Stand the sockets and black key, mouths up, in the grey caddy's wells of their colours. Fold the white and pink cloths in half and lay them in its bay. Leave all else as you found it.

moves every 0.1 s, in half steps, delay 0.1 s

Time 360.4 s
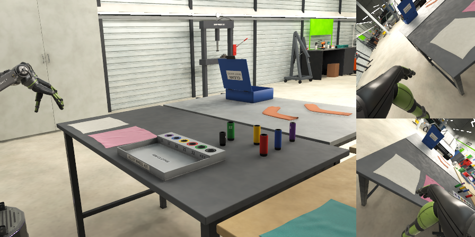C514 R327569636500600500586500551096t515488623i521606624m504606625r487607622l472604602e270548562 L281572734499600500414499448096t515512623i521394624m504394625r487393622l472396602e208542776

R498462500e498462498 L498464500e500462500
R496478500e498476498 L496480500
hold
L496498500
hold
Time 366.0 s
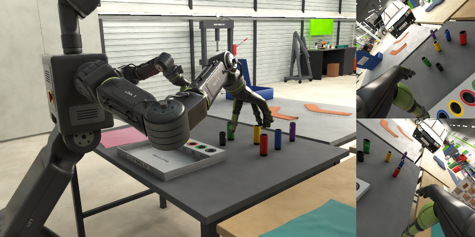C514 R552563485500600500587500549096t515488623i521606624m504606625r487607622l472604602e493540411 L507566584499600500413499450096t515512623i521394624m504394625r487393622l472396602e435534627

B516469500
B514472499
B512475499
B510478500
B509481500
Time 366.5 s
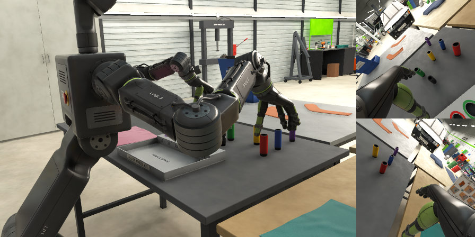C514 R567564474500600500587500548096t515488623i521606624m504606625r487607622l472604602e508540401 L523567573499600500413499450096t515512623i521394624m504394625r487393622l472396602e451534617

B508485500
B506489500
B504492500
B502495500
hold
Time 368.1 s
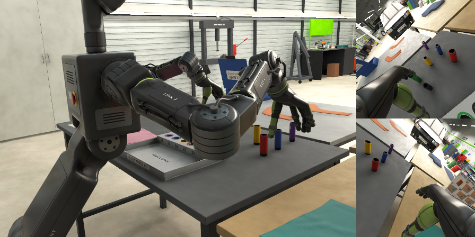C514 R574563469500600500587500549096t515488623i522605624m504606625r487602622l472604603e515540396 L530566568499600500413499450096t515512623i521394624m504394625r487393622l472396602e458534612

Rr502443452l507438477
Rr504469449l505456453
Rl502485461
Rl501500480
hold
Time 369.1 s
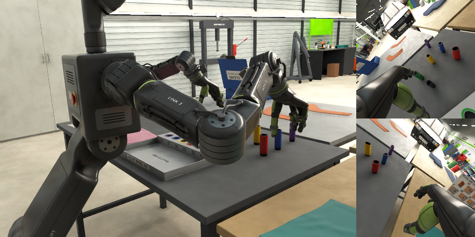C514 R576564475500600500588500548075t515502624i524589625m506593625r490540566l479539560e519545400 L526565573499600500414499449096t515512623i521394624m504394625r487393622l472396602e455534615

R518508593t500511500i500495500m501488500 L435482578500494500500
R521508597t500504500i500496500m501495500 L431482578500494500500e407486542
R521508597t500503500i500498500m500496500 L431480578500492500500
R520510595 L431480578500492500500
R520510595500498498500t501512499i499494500m500493499r500500498l500500498 L431480578500494500500
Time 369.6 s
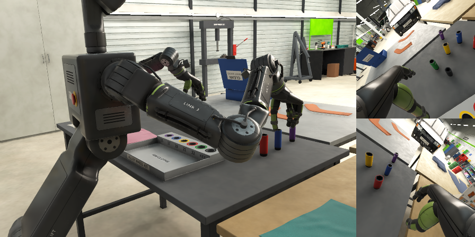C514 R582567501500600500588500548052t515513624i524580625m506580625r490540566l479539560e531554425 L508561594499600500417499444096t515512623i521394624m504394625r487393622l472396602e432532626

R521510597t500502500i500498500m500498500r500499500l500499500 L431482578500494500500
R521510597i500501500m500501500r500500501l500500501 L433482578500494500500
R520510595l500500501 L433482578500492500500
R522510592t500498500 L433480578500492500500
R522510594 L433480578500494500500
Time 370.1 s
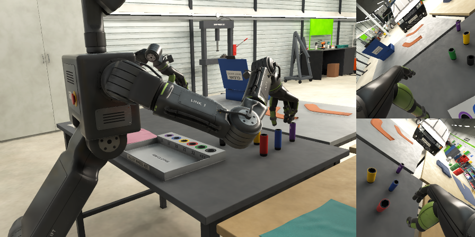C514 R588571527500600499587501549048t515516624i524578625m506579625r490540566l479539560e537555450 L490556616500600500421500438096t515512623i521394624m504394625r487393622l472396602e404528628

R522510594 L433480578500494500500
R522512590 L432482576502492500500
R521518582 L432482576502492500500
R516524565 L434480574500494500500
R509530533 L436480570500494500500
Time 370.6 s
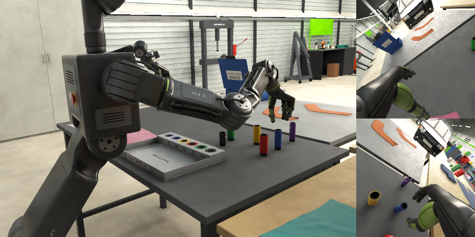C514 R594575552500600499587501549049t515515624i524579625m506579625r490540566l479539560e536549475 L471552638500600500425500434096t515512623i521394624m504394625r487393622l472396602e380522623

R505528508 L445482561500494500500
R502518496 L460486544
L474490526502498500500
R500498496502500500500 L489494511
R500498498
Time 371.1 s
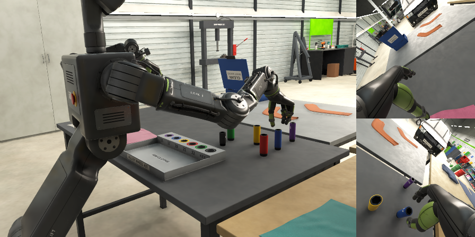C514 R595580555500600499587500549049t515515624i524579625m506579625r490540566l479539560e535550479 L460548651500600500428500431096t515512623i521394624m504394625r487393622l472396602e370519618

hold
L500498496
hold
hold
R497496494 L497496494
R497494494 L497494494
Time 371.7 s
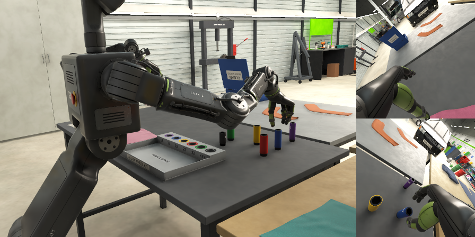C514 R595580555500600500587500549049t515515624i524579625m506579625r490540566l479539560e535550479 L460549651500600500428500431096t515512623i521394624m504394625r487393622l472396602e370519618

hold
hold
hold
R496512496t500509500i500492500m500492500
R494528497t500512500i500488500m500488500 L500498496
R496538496t500505500i500495500m500495500
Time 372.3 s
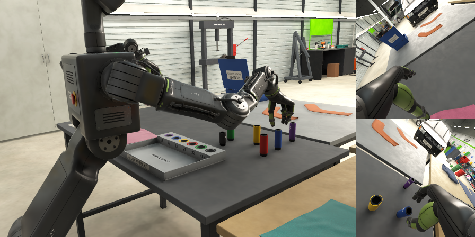C514 R595580555500600500587500549045t515517624i524577626m506577625r490540566l479539560e535550479 L460548651500600500428500431096t515512623i521394624m504394625r487393622l472396602e370519617

R498538498t500506499i500497499m500498499r500500499l500500499
R498538496t500503500i500496500m500496500r499500500l501500500
R500530496i500496500r499500500
R500516496t500504499m500498499r500500499
R498504498t501514497i499494499m500494498r500500497l500500498
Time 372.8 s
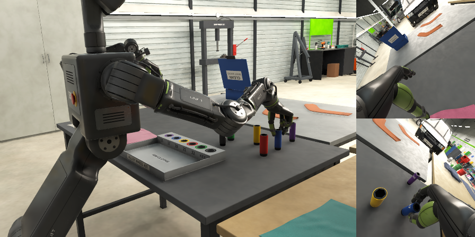C514 R594591555500600500587500549025t515527624i524567625m506567625r490540566l479539560e533555478 L460548651500600500428500431096t515512623i521394624m504394625r487393622l472396602e370519617

Rt501512497m500495498
Rt501512497i499493498m500494498r500500497l501500497
Rm500494498r500500497
Rt501517494i499491497m499491497l501501497
Rt502518494r500500497
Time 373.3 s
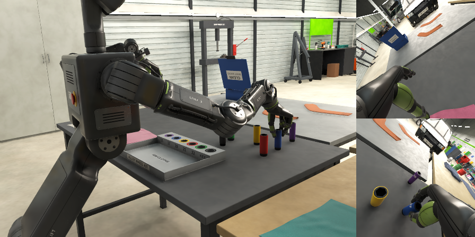C514 R594592555500600500587500549020t515530624i523565625m506565624r490540562l479539556e533556478 L460548651500600500428500431096t515512623i521394624m504394625r487393622l472396602e370519617

R500496498t502519494i499490497m500490497l500500498
R500494498r500501497l500500498
R500480498500498500500l500500498
R496460498500496500500e510480497
R480436502500494500500r500501498l500501499
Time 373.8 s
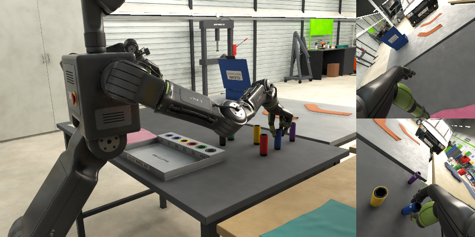C514 R594591555500600500587500550019t515530624i524564625m506565625r490541558l479540553e533555478 L460548651500600500428500431096t515512623i521394624m504394625r487393622l472396602e370519617

R460424506500492500500
R433436512502488500500
R411460514500488500500r500502499l500501499
R399480517500488502500
R397486519500488500500
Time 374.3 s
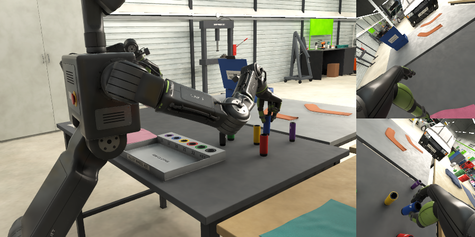C514 R581576558501600500582500557019t515530624i524564625m506565625r490542556l478541551e534554476 L460548651500600500428500431096t515512623i521394624m504394625r487393622l472396602e369519617

R395492519498488500500
R395492519500488502500
R397492519500488502500e487512515
R395490519500486502500e495496516
R397488519500488502500e502486518
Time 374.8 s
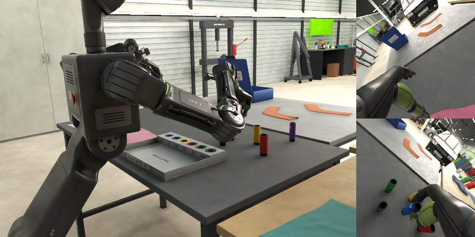C514 R553574564501600500575500566019t515530624i524564625m506565625r490543556l478542551e531559478 L460548651500600500428500431096t515512623i521394624m504394625r487393622l472396602e370519617

R397490519500488500500e504476522
R397490519500488500500e499478530
R397490517500488502500e497474534
R397490517500488502500e499468536
R397488517500488500500e494466545
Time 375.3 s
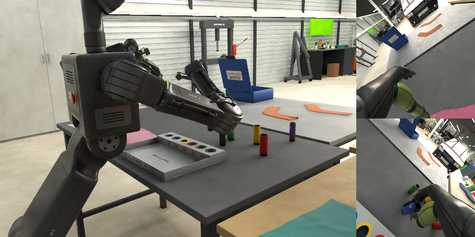C514 R525572570500600500567500574019t515530624i524564625m506565625r490543556l478542551e531554484 L460548651500600500428500431096t515512623i521394624m504394625r487393622l472396602e370518618

R397490519498488500500e488466551
R399492519500488502500e482470552
R405502516500488502500e476482548
R417512513500488500500e482474542
R448522507500490500500e494472523
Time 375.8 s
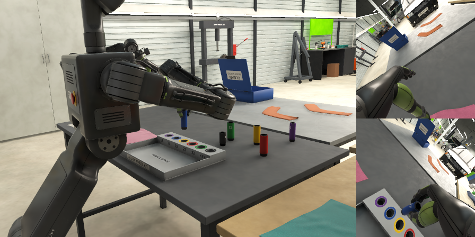C514 R498572575500600500559500581019t515530624i524564625m506565625r490543556l478542551e527546496 L460548651500600500428500431096t515512623i521394624m504394625r487393622l472396602e370518618

R480528500e504480504
R498520498500498502500e506490497
hold
hold
R498494498
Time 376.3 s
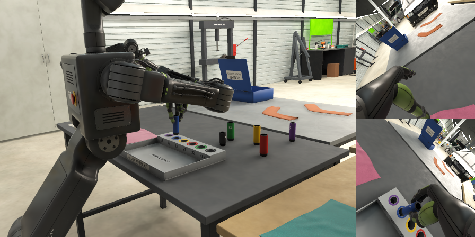C514 R491578577500600500555500584019t515530624i524564625m507565625r490543556l478542551e528542498 L460548651500600500428500431096t515512623i521394624m504394625r487393622l472396602e370519618

hold
hold
R498506496502500496500
R496516496503500494500e498494504
R494524497t503519494m499490496e498496504
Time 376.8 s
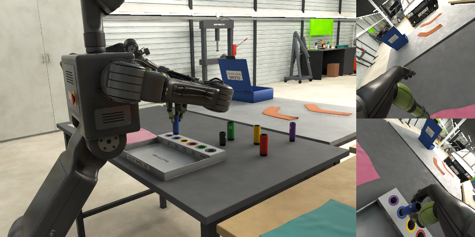C514 R491578577501600500555499584019t515530624i524564625m507565625r490543556l478542551e527542499 L460548651500600500428500431096t515512623i521394624m504394625r487393622l472396602e370519618

R498524498
R500528498500500500500
R500528498
R500528496
R498526496
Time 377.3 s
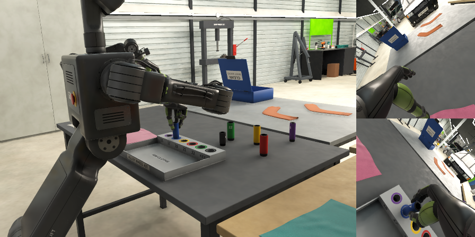C514 R490586577503600501554498584019t516530624i524564625m506565625r490543556l478542551e527544498 L460548651500600500428500431096t515512623i521394624m504394625r487393622l472396602e370519618

R500512498
hold
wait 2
R498498496t501510497i499495498m500495498
R498496496t499500500i500499500m500499500
Rt500498500i500502500m500502500
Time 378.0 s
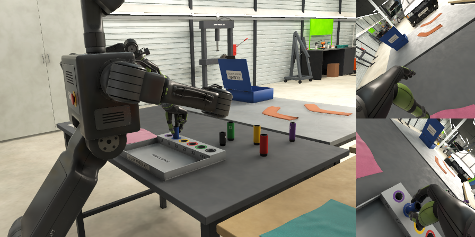C514 R490590577503600501554498584019t516530624i524564625m506565625r490543556l478542551e527547497 L460548651500600500428500431096t515512623i521394624m504394625r487393622l472396602e370519618

R500490498t500496500i500504500m500504500
R500478498t500490500i500511500m500511500r500499502l500499501
R506464497t500486500i500514500m500514500r500496504l501497503
R528448496i500510500m500510500r500499505l501498505
R556442495t499494500m500504500r500499503
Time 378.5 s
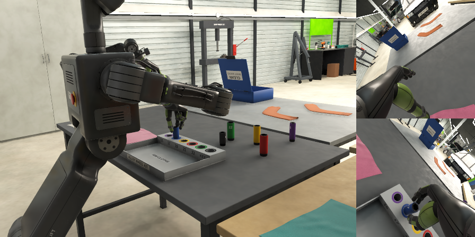C514 R491586577503600501554498584041t516520624i524576625m506576625r490541558l478540552e527545498 L460548651500600500428500431096t515512623i521394624m504394625r487393622l472396602e370519618

R582458495500502500500r500501504l500500502e531466465
R598480495i499500500l500500502
R606490495500502502500r499501503
R606494493m501500500r500500502l500500502
R606494493
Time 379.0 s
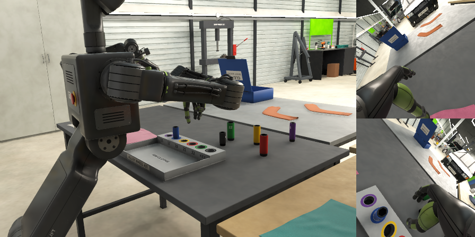C514 R513577576502600500555498583052t515513624i524580625m506580625r490541564l478539557e535538488 L460548651500600500428500431096t515512623i521394624m504394625r487393622l472396602e370519618

R604492495500502500500r500499501l501500502
R604492495r500499501
R604492495500502500500r500499501e510484479
R606492493
R606492495502502500500
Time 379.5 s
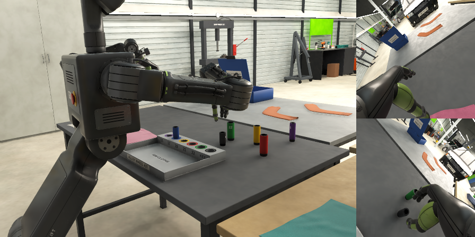C514 R541576575501600500556500583052t515513624i523580625m507580625r490540566l479539560e539536479 L460548651500600500428500431096t515512623i521394624m504394625r487393622l472396602e370519618

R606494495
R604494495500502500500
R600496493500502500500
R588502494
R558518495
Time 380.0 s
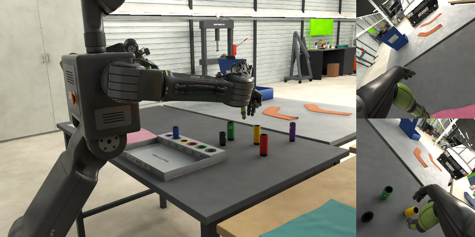C514 R570575574500600500557500582052t515513624i523580625m507580625r490540566l479539560e539534480 L460548651500600500428500431096t515512623i521394624m504394625r487393622l472396602e370519617

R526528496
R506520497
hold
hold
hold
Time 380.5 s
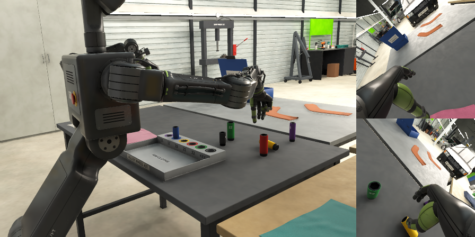C514 R578579574500600500557500582052t515513624i523580625m507580625r490540566l479539560e538536482 L460548651500600500428500431096t515512623i521394624m504394625r487393622l472396602e370519617

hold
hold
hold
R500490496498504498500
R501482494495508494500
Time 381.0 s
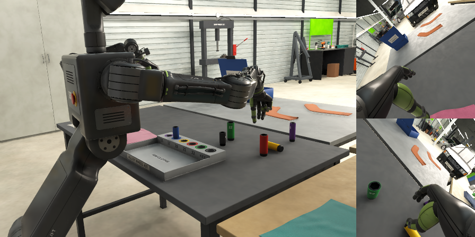C514 R578579574500600500557500582052t515513624i523580625m507580625r490540566l479539560e538536482 L460548651500600500428500431096t515512623i521394624m504394625r487393622l472396602e370519617

R505490486491512489500
R508506477487516487500e500488502
R513518469483520485500e498492504
R517526466482522483500e497498508
R515532467482522481500
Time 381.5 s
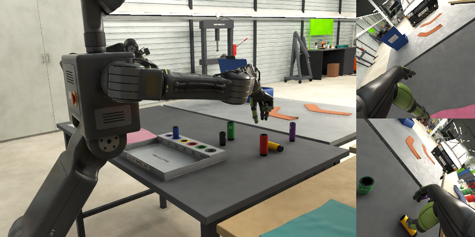C514 R581579569509599489568502574052t515513624i523580625m507580625r490540566l479539560e538533482 L460548651500600500428500431096t515512623i521394624m504394625r487393622l472396602e370518617

R515532467482520483500
R515532467482520483500
R515532471482520483500
R510532479487514487500
R505528488493510493500
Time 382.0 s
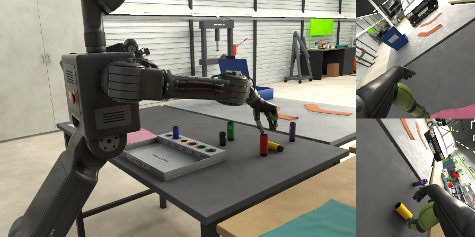C514 R586589560521593470581501559052t515513624i523580625m507580625r490540566l479539560e536535486 L460548651500600500428500431096t515512623i521394624m504394625r487393622l472396602e370518617

R499516494
R498504496
hold
hold
R500508498t500505500i500495500m500495500
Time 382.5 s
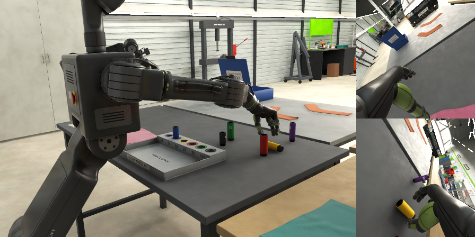C514 R586593559522592466584500555052t515513624i523580625m507580625r490540566l479539560e535537487 L460548651500600500428500431096t515512623i521394624m504394625r487393622l472396602e370518617

R502518500
R500526500t500505500i500495500m500495500
R500526500t500504500i500496500m500496500
R500526498t500500501i501500500m499500500
R500524498t500505499i500498500m500497499l500500499
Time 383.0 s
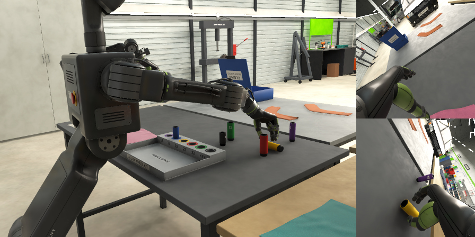C514 R587599559522592466584500555039t515520624i523573625m507573625r490540566l479539560e534540489 L460548651500600500428500431096t515512623i521394624m504394625r487393622l472396602e370518617

R498522496t500502500m500498500l499500500
R498518496t501508499i499496500m500496500r500500499l500500499
R500508498t500499500i500501500m500501500r499500500l500500501
Rt500499500i501500500m500501500
Rr500500501
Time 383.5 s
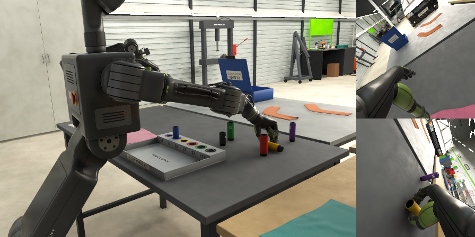C514 R587604559522592466584500555033t515523624i523572625m506572625r490540566l478539559e532543490 L460548651500600500428500431096t515512623i521394624m504394625r487393622l472396602e370518617

hold
Rl501500500
R500500496
R500504498
hold
R498502496498502500500i500501500
hold
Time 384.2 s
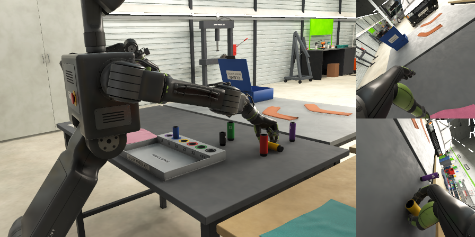C514 R587604559522591466584500555034t515522624i524571625m506572625r490540566l479539560e532543490 L460548651500600500428500431096t515512623i521394624m504394625r487393622l472396602e370518617

R498502496500500500500
Ri500501501
hold
Rt500504500i500497500m500495500
R500498496i500495500
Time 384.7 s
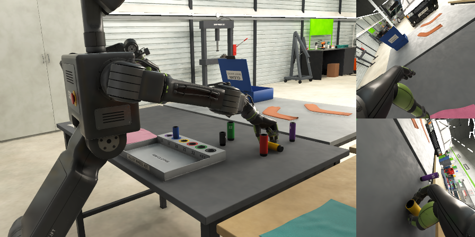C514 R587604559523591466584499555034t515522624i524571625m506572625r490540566l479539560e532543490 L460548651500600500428500431096t515512623i521394624m504394625r487393622l472396602e370518617

R500496496t500504500m500495500
Rt500503500i500495500m500495500
Rt500499500i500495500m500501500
Rt499500500i500499500m500499500
R500496496t500509498i499497499m500496498r500500499l500500499
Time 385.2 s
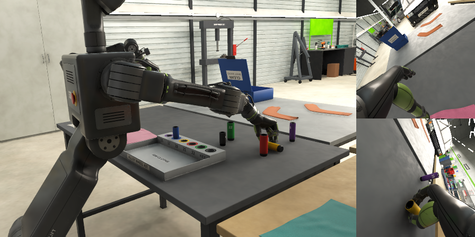C514 R587604559522591466584500555027t515525624i524566626m506568625r490540566l479539560e532543490 L460548651500600500428500431096t515512623i521394624m504394625r487393622l472396602e370518617

Rt502518495i499493497m499491497r500500497l500500497
Rt502522493i499490497m499490496
Rt502520494r500500497l501500497
Rm500490496r500500497
Rr500500497l501501498
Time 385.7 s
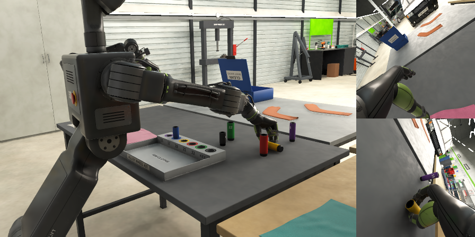C514 R587604559522591466584500555023t516528624i524565625m506566625r490540563l479539556e532543490 L460548651500600500428500431096t515512623i521394624m504394625r487393622l472396602e370518617

R498494498t501520494m500490497r500500497l500500498
R498486498
R498478498r500501497l500500498e504484502
R500474498
R500470498
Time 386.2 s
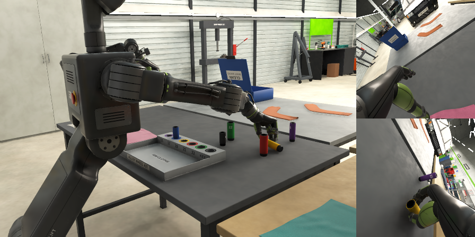C514 R587601559522591466584500555022t516528624i524565625m507566625r490540558l479540553e533542490 L460548651500600500428500431096t515512623i521394624m504394625r487393622l472396602e370518617

R500468496r500501498l500501498
R501468494
R503472490
R505472488t500519494r499502499l500501499
R505472486
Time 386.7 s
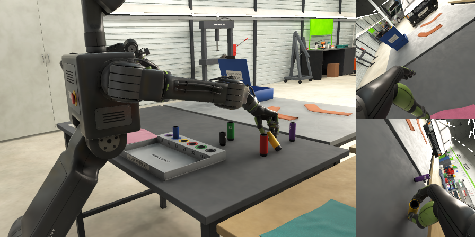C514 R588594558522591466584500555021t516529624i524565625m506565625r490541556l478541551e535538488 L460548651500600500428500431096t515512623i521394624m504394625r487393622l472396602e369518617

R507472483
R509470485
R507468485
R505464488
R503462492
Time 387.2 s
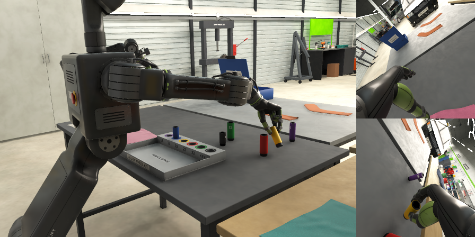C514 R590587555522591466584500555021t515529624i524565625m506565625r490543556l478542551e537535484 L460548651500600500428500431096t515512623i521394624m504394625r487393622l472396602e369518617

R501462494
R501468494498500500500
R500478496
hold
hold
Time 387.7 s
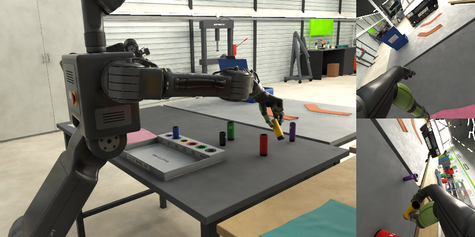C514 R590580554522591466584500555021t515529624i524565625m506565625r490543556l478542551e538531483 L460548651500600500428500431096t515512623i521394624m504394625r487393622l472396602e369518617

R500496496
hold
hold
R501498490508500503500e507496483
R506502481519500506500
R510504473525500510500
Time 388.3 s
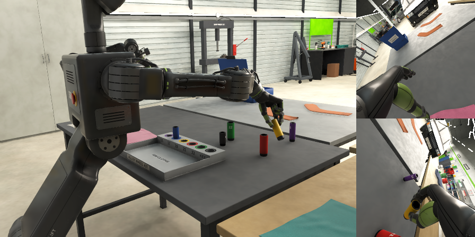C514 R590581553521592468584500555021t515529624i524565625m506565625r490543556l478542551e539531481 L460548651500600500428500431096t515512623i521394624m504394625r487393622l472396602e370519617

R511504469527498512500
R511506469529498513500
R511506471531498513500
R509506471529500513500
R511506469529500513500
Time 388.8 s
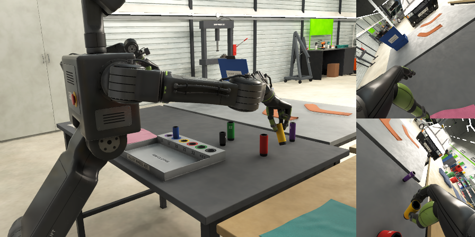C514 R593583547511599493583495555021t515529624i524565625m506565625r490543556l478542551e542536464 L460548651500600500428500431096t515512623i521394624m504394625r487393622l472396602e370519617

R511506469529498513500
R511508469529498513500
R510506473527500512500
R508504477521500508500e495508466
R505500486512500505500
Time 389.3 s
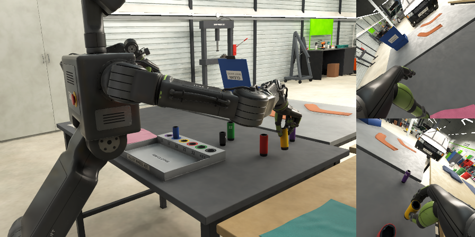C514 R596586541499598519584490554021t515529624i524565625m506565625r490543556l478542551e542542449 L460548651500600500428500431096t515512623i521394624m504394625r487393622l472396602e370519617

hold
R498496498t503518494i498490497m500490495
hold
hold
hold
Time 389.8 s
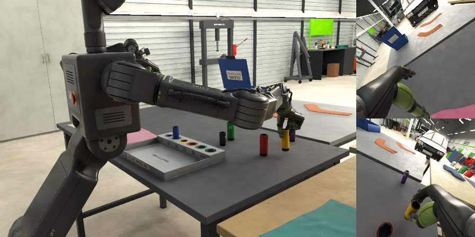C514 R597587540497597525584489553021t516529624i524564625m507565625r490543556l478542551e541542447 L460548651500600500428500431096t515512623i521394624m504394625r487393622l472396602e369518617

R501502494504500502500
R503510492507500505500t501519494i498491497m499492497
R505514492507500507500
R503512494507500505500
R502510496
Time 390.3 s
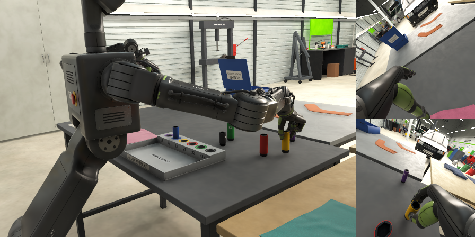C514 R597589539493596528584490553021t515529624i523564625m506565625r490543556l478542551e541543446 L460548651500600500428500431096t515512623i521394624m504394625r487393622l472396602e369518617

R500508496
hold
R498500496
hold
R500500498500500502500
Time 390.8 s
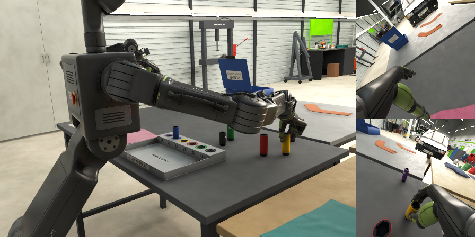C514 R598591539493595529584490553021t515529624i523564625m506565625r490543556l478542551e540545446 L460548651500600500428500431096t515512623i521394624m504394625r487393622l472396602e369518617

hold
R498500498
Rt501514496i499493498m500493498
Rt500505499i500498499m500498499
Rt500499500i500501500m500501500
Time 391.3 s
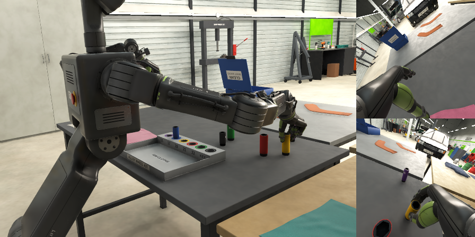C514 R598591539492595530584491553021t515528624i523565625m506565625r490543556l478542551e540545446 L460548651500600500428500431096t515512623i521394624m504394625r487393622l472396602e370518617

Rt500497500i500503500m500503500
Rt500495500i500505500m500505500
Rt500492500i500509500m500508500r500498504l500499503
Rt500494500i500506500r500499504
Rm501503500r500498507l501498506
